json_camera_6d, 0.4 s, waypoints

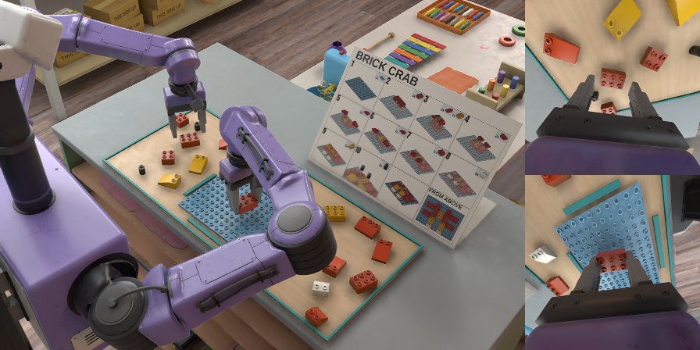R -39 56 1316, 0 73 68, -83 37 -41, 46. L -187 -117 1507, 0 73 69, -96 19 -20, 62. Base. Camera 1004, 0 -73 -68
{"right": {"position": [-0.039, 0.056, 1.316], "rotation": [0.553, 0.567, -0.611, -0.833, 0.373, -0.408], "gripper": 0.046}, "left": {"position": [-0.187, -0.117, 1.507], "rotation": [0.278, 0.660, -0.698, -0.961, 0.191, -0.202], "gripper": 0.062}, "base": [0.000, 0.000, 0.000]}

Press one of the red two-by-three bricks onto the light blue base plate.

{"right": {"position": [-0.054, 0.050, 1.343], "rotation": [0.728, 0.472, -0.497, -0.686, 0.498, -0.531], "gripper": 0.036}, "left": {"position": [-0.187, -0.117, 1.507], "rotation": [0.278, 0.660, -0.698, -0.961, 0.191, -0.202], "gripper": 0.062}, "base": [0.000, 0.000, 0.000]}
